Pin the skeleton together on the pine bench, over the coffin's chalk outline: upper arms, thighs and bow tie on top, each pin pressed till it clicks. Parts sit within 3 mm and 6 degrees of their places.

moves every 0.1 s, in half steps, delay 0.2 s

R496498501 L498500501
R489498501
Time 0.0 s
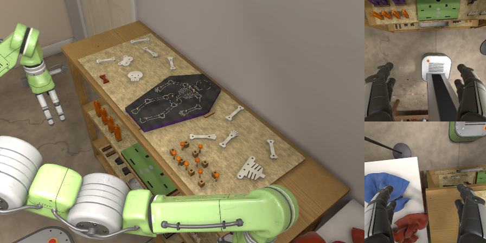C547 R540692316500600500447500585126t518426647i518574647m482574647r482426647e463639323 L393691444500600500554500416126t518574647i518426647m482426647r482574647e329655412

R481498501
R462498503
R443496506
R440498508
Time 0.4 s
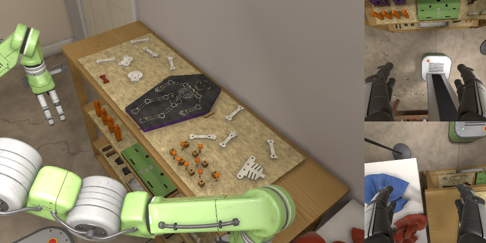C547 R536692316500600500447500585126t518426647i518574647m482574647r482426647e461644323 L393691444500600500554500416126t518574647i518426647m482426647r482574647e329655412

R451498506
R462498503
R466498504
R468498504
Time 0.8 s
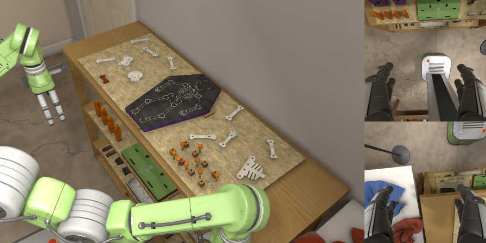C547 R526692317500600500447500585126t518426647i518574647m482574647r482426647e454655324 L393691444500600500554500416126t518574647i518426647m482426647r482574647e329655412

R460500504
R439498505
R422498507
R415496509
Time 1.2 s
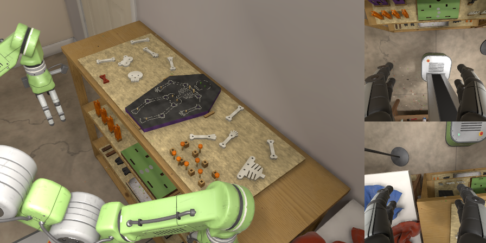C547 R519692318501600500447501585126t518426647i518574647m482574647r482426647e446658325 L394691444499600500554500416126t518574647i518426647m482426647r482574647e328654412

R426492508
R445490507
R466490504 L498500500
Le509536504
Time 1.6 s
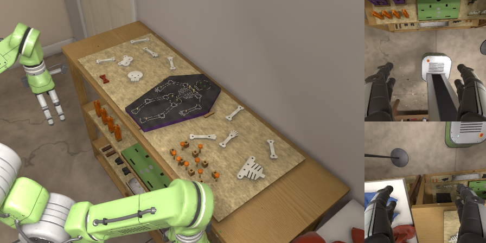C547 R504692319502600500447501585126t518426647i518574647m482574647r482426647e432659326 L393691444500600500554500416126t518574647i518426647m482426647r482574647e328651411

hold
R498502500
hold
R498498500 B501500500
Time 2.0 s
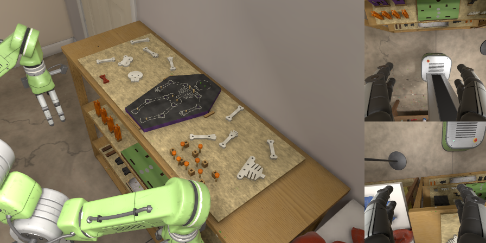C547 R503692319500600500447500585126t518426647i518574647m482574647r482426647e431657326 L393691444500600500554500416126t518574647i518426647m482426647r482574647e329655412

B506499501
B515497502
B525494504
B533493505
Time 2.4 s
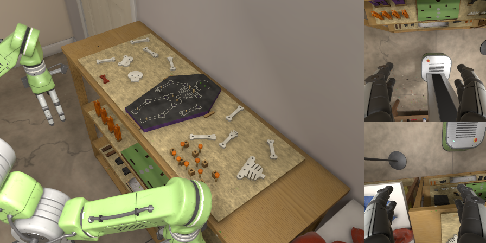C547 R505691320500600500447500585126t518426647i518574647m482574647r482426647e434657327 L394691445500600500554500416126t518574647i518426647m482426647r482574647e331655413

B541491506
B547490507
B552489508
B555489508
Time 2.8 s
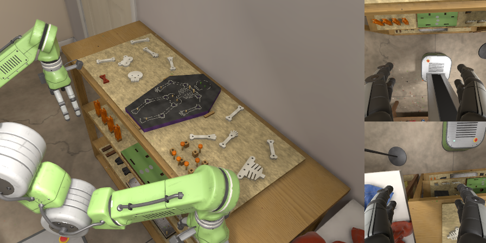C547 R522692329500600500445500584126t518426647i518574647m482574647r482426647e450657334 L409691452500600500555500417126t518574647i518426647m482426647r482574647e346655418

B557488509
B557488509
B556488509
B553489508
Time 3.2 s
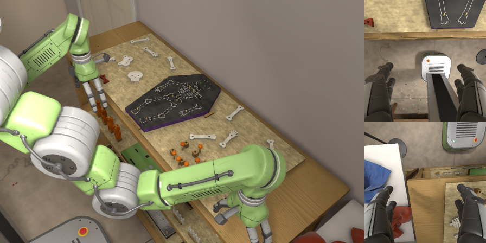C547 R545692342500600500443500582126t518426647i518574647m482574647r482426647e473657345 L430691462500600500557500418126t518574647i518426647m482426647r482574647e367655426

B549490507
B544491506
B537492505
B529494505
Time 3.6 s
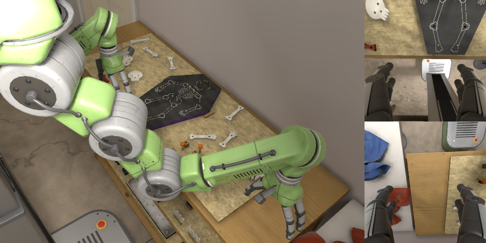C547 R568692355499600500441500581126t518426647i518574647m482574647r482426647e493657356 L450691472499600500559500419126t518574647i518426647m482426647r482574647e385655434

B520496503
B510498502
hold
hold
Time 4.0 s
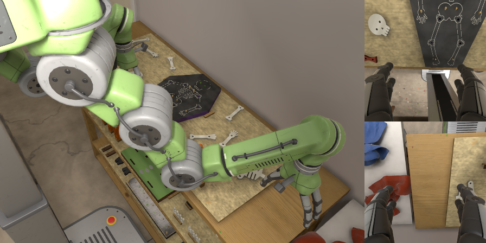C547 R575692359499600500441500581126t518426647i518574647m482574647r482426647e502657360 L456691476499600500560500420126t518574647i518426647m482426647r482574647e393655438

hold
hold
hold
hold
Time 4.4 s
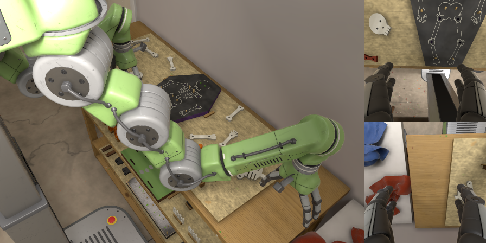C547 R574691359500600500441500581126t518426647i518574647m482574647r482426647e502657360 L454691475500600500560500420126t518574647i518426647m482426647r482574647e393655438

hold
hold
hold
hold
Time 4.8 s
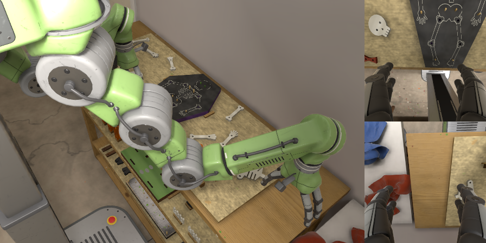C547 R574692359500600500441500581126t518426647i518574647m482574647r482426647e502657360 L455691475500600500560500420126t518574647i518426647m482426647r482574647e393655438

hold
hold
R500498502
hold
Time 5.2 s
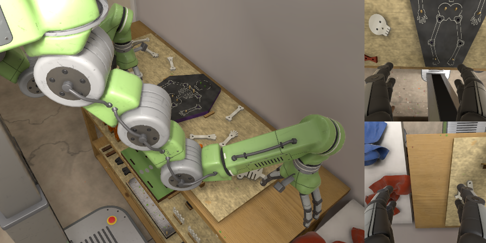C547 R574692359500600500441500581126t518426647i518574647m482574647r482426647e502657360 L455691475500600500560500420126t518574647i518426647m482426647r482574647e393655438

hold
hold
hold
R490504514500488500500t500505500i500495500m500495500r500505500 L515502512t500494500i500506500m500506500r500494500
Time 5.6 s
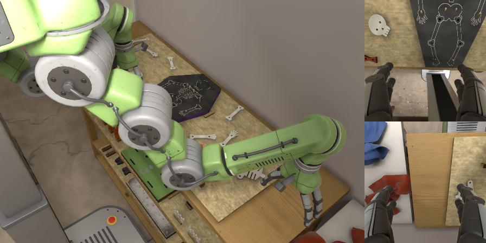C547 R574692359500600500441500581126t518426647i518574647m482574647r482426647e502657360 L455691475500600500560500420126t518574647i518426647m482426647r482574647e393655438

R486512531500472500500t500511500i500489500m500489500r500511500 L532508529500496500500t500489500i500511500m500511500r500489500e536498521
R477526558500450500500t500511500i500489500m500489500r500511500 L529514547500480500500t500489500i500512500m500512500r500488500e537496524
R469534581500432500500t500509499i500490499m500490499r500510499 L511520561500462500500t500491500i500511500m500511500r500489500e530498520
R461542597500418500500t500500501i500496501m500496501r500504501 L492524580500438498500t500494500i500511500m500511500r500489500e524500520
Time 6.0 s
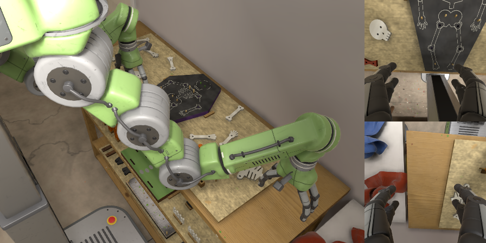C547 R572695365500600500426500568111t518436647i518563647m482563647r482437647e500658363 L460693480499600500564500423111t518564647i518437647m482437647r482563647e399655441

R457544603500410498500t500511502i500480502m500480502r500520502 L475526597502420499500t500495500i500511500m500511500r500489500e524506527
R457546605502406499500t500499500i500499500m500499500r500501500 L465528605502408499500t500495500i500510500m500510500r500490500e525514533
R457546603502408500500t500500499e470510529 L462528608502404499500t500493500i500504500m500504500r500496500
R462544593500418500500t500504499i500495499m500495499r500505499 L462526608502404499500t500492500i500503500m500503500r500497500
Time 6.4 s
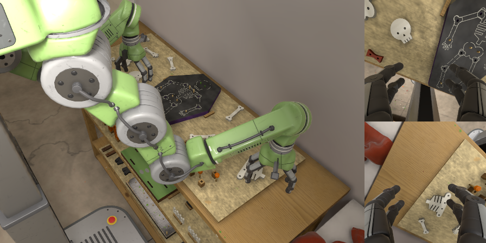C547 R564704386500600500401500511090t518444648i518550648m482550648r482450648e492664369 L457699499500600499594500466090t518556647i518450647m482450647r482550647e404656447

R470540579500432498500t500501499i500504499m500504499r500496499 L462526608502404500500t500499500i500506500m500506500r500494500
R478536552502454500500 L460530608502404500500t500490500i500523498m500523498r500477498
R489524528502474500500 L462526608502404500500t500498500i500500499m500500499r500500499
R496512509 L463526606502404500500t500498500i500493500m500493500r500507500
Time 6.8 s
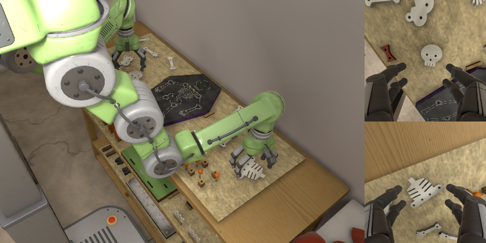C547 R558714403500600499408499460098t518442647i518557647m482557647r482443647e488664374 L448705524500600499591500541066t518546647i518464646m482464646r482536646e409658458

R496506499 L463526604504406501500
L466526593504414501500i500495500m500495500r500505500
L472526578502428499500
L480524553502452499500
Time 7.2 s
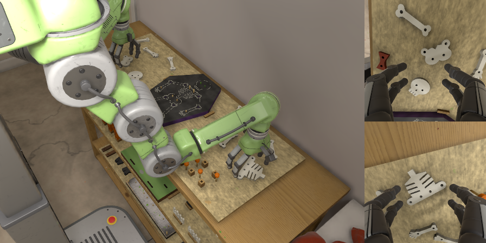C547 R557715404500600500409500458100t518442646i518558647m482558647r482442647e487664374 L442711543500600499554501584077t518547647i518453647m482453647r482547647e412657473

L489518528502472500500
L496510509
L498504500
hold
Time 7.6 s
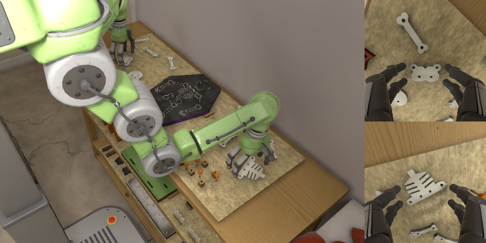C547 R557715404500600500409500458100t518442646i518558647m482558647r482442647e487664374 L439715551500600499532501595078t518547647i518453647m482453647r482547647e412656479

hold
hold
hold
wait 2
R499498498
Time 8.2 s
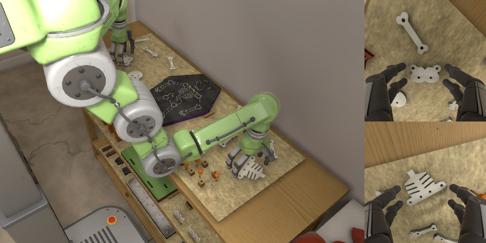C547 R557715404500600500409500458100t518442646i518558647m482558647r482442647e487664374 L439715551500600500532500595078t518547647i518453647m482453647r482547647e412657479

hold
hold
L499498498
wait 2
L499504498
L501510496
L501518496500498498500
L501520496t500498499i500503500m500503500r500497500
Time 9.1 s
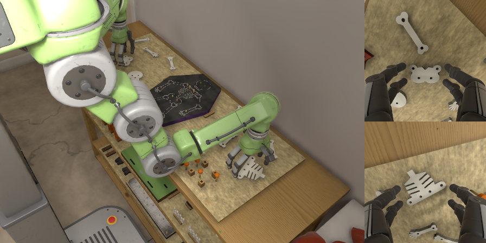C547 R557715404500600500409500458100t518442646i518558647m482558647r482442647e487664374 L440717551500600500532500595078t518547647i518453647m482453647r482547647e412657479

L499516498t500492499i500509500m500509500r500491500
L500508498t500499500i500503500m500503500r500497500
Lt500496500i500507500m500506500r500494500
Li500507500m500506500r500495500
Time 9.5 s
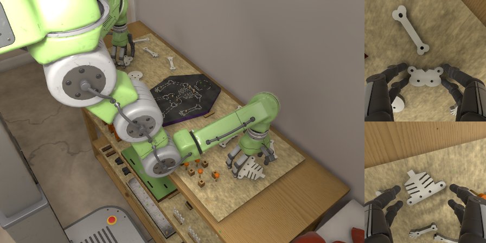C547 R557715404500600500409500458100t518442646i518558647m482558647r482442647e487664374 L440719551500600500531500595071t518543647i518456646m482457646r482542647e412657479

L499504498t500496500
Lm500506500r500495500
hold
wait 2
L499496496
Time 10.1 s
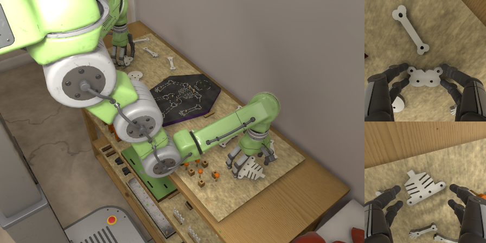C547 R557715404500600500409500458100t518442646i518558647m482558647r482442647e487664374 L440719550500600500531500595066t518540647i518458646m482458646r482541647e412657479

L502484492502498500500
L516472479502492500500
L531464458500484500500
L551468430500474500500
L566476410500466500500t500496500i500505500m500506500r500494500
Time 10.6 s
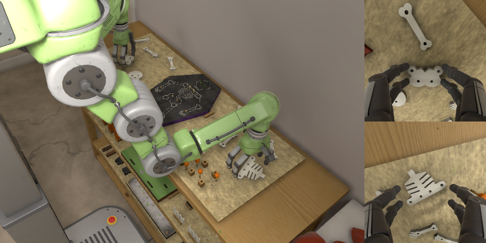C547 R557715404500600500409500458100t518442646i518558647m482558647r482442647e487664374 L443715547500600500525500597062t518539647i518461646m482461646r482539647e413658475

L577484400498462500500t500495500i500505500
L564488417498466500500t500499500i500500501m500499500r500501500
L534494457i500498500
hold
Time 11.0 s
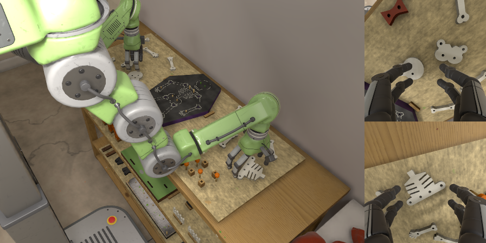C547 R558715404500600500409500458100t518442646i518558647m482558647r482442647e487664374 L458711527500600501499499600055t518536647i518465647m482465646r482535647e414661465

Lm500499500r500501500
L498500500500500500500
L499498498
hold
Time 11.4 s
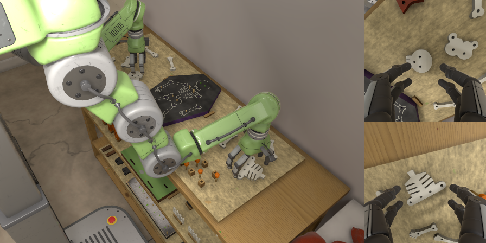C547 R557715404500600500409500458100t518442646i518558647m482558647r482442647e487664374 L459711527500600501499499600058t518537647i518463647m482463646r482537647e415661465

hold
hold
L498498500
L498490501
